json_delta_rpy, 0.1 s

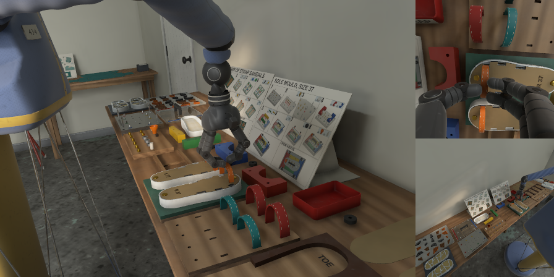R 662 -189 76, 1 1 -100, -96 -28 -1, 8, tips 0 -16 159, 15 14 160, -15 14 160. Base. Camera 589 -1138 474, 3 95 -32, 99 -6 -9

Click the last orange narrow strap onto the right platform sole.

{"arm": {"position": {"x": -0.3, "y": -0.3, "z": -0.9}, "grip": 0.00}}
